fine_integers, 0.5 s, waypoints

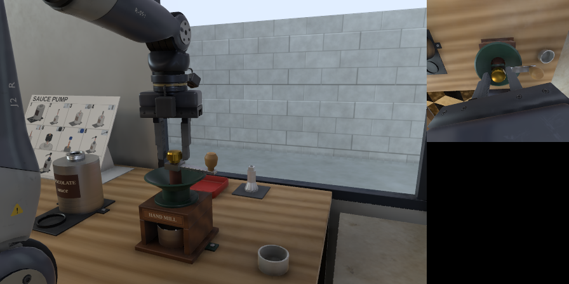R 427 40 992, 0 0 -100, 36 -93 0, 37. Camera -46 -337 1157, 83 50 -23, 51 -86 -2
42748,4040,99180,-30878,-5752,24,3740

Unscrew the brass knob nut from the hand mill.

42787,4005,99232,-30806,-6089,-34,1940
